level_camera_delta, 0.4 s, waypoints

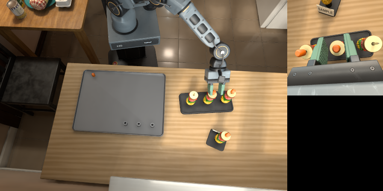R 297 848 333, 3 70 -71, -100 0 -5, 36. Camera 1865, -3 94 35, 100 4 0

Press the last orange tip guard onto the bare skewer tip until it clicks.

R463461510500500499494
